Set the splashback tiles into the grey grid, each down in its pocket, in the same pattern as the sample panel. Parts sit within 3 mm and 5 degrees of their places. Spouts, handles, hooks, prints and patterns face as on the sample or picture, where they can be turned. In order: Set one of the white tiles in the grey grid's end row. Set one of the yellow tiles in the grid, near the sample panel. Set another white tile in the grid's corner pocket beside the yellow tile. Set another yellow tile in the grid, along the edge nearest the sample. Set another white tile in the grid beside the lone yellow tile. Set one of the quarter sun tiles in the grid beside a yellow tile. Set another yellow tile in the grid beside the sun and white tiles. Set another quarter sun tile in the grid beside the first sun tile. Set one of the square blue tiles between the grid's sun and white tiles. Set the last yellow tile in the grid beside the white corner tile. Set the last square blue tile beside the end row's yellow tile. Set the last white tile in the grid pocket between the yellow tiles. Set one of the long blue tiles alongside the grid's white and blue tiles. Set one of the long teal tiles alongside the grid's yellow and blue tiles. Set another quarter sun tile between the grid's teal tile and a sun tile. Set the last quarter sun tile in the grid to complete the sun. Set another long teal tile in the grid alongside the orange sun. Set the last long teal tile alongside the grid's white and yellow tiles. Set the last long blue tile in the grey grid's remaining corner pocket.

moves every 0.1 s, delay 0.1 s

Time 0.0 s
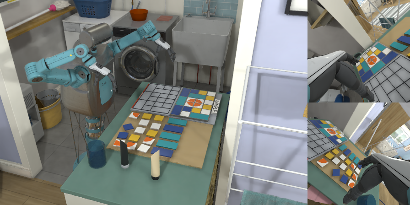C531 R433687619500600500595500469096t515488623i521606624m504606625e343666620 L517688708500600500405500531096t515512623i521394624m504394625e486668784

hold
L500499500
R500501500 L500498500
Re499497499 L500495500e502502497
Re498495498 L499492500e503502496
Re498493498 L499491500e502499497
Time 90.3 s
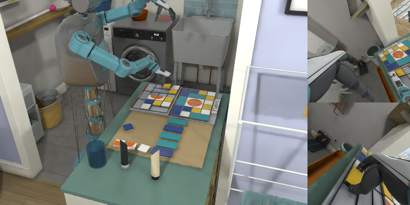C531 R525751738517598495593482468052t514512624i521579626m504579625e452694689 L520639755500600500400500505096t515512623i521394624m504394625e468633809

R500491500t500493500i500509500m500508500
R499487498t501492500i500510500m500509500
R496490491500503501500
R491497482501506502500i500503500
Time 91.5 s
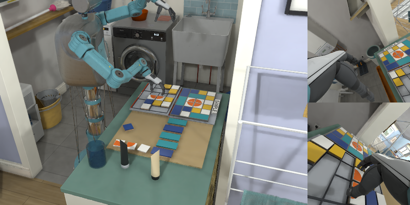C531 R507747705510599494582488444072t515503624i521590626m504590625e442696656 L520638755500600500400500505096t515512623i521394624m504394625e468633809

R468500438501513503500e469492455
R468500438501513502500e466488456
R468500438501512502500e464484458
R467501438501512502500e463480461
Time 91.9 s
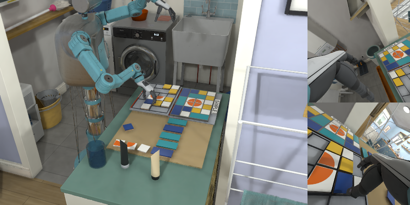C531 R491747676506600495569492428072t515503624i521590626m504590625e428693637 L520638755500600500400500505096t515512623i521394624m504394625e468633809

R468500438501513502500e462475464
R469500438502513502500e462470467
R468500438502512502500
R468500439502512502500
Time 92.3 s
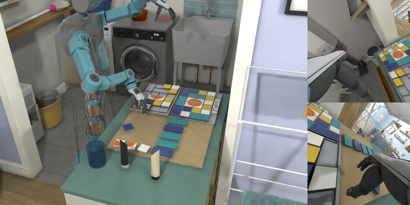C531 R477747650503600497555496417072t515503624i521590626m504590625e412683622 L520638755500600500400500505096t515512623i521394624m504394625e468633809

R471500444502512501500
R476500452501512501500
R482505464501509501500
R488510476501506501500
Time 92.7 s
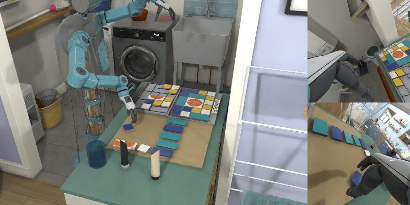C531 R464747627501600499540499408072t515503624i521590626m504590625e398669613 L519638755500600500400500505096t515512623i521394624m504394625e468633809

R494511488
R498509496500502500500
R500506501
R500504501
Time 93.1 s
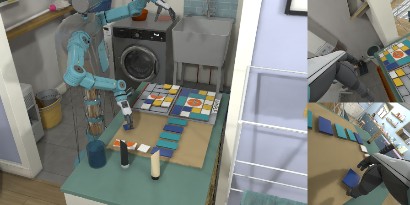C531 R461751621500600500535500406072t515503624i521590626m504590625e396667613 L520639755500600500400500505096t515512623i521394624m504394625e468633809

R500502500
hold
hold
R500508500t500503500i500499500m500497500
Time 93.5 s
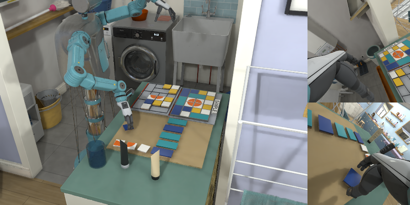C531 R461752621500600500534500406072t515503624i521590626m504590625e396668613 L520638755500600500400500505096t515512623i521394624m504394625e468633809

R500515500500499500500t500509500i500493500m500492500
R500513501t500513500i500490500m500488500
R500505500t500512500i500490500m500488500
Rt500509500i500490500m500495500
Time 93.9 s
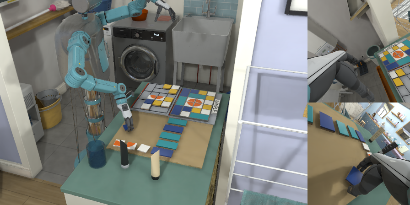C531 R461756621500600500535500406058t515511624i521584626m504583625e397671614 L520639755500600500400500505096t515512623i521394624m504394625e468633809

R500498500t500498500i500495500m500501500
R500492500t500502499i500498499m500498499
R501485501t501509499i500496499m500496499
R504481509499498500500t501517498i499492499m500494499
